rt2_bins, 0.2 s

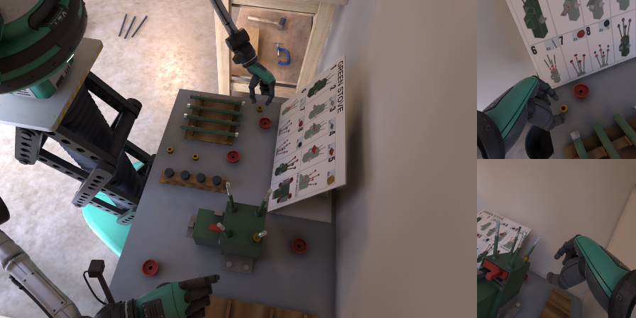R 443 -367 230, 59 49 -64, 68 14 72, 20, tips 15 23 124, 15 71 125, 7 43 74, -10 40 66, -21 39 60. L 485 277 40, 0 -40 -91, -100 1 0, 18, tips 15 -24 124, 15 -70 125, 6 -43 74, -10 -40 66, -21 -39 59. Base. Camera 511 -445 883, -7 49 -87, 99 17 2

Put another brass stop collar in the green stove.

0 128 128 128 128 128 128 202 128 128 128 128 128 128 128 128 128 128 128 128 128 128 128 127 128 124 129 128 128 207 128 128 128 128 128 128 128 128 128 128 128 128 128 128 128 128 128 128
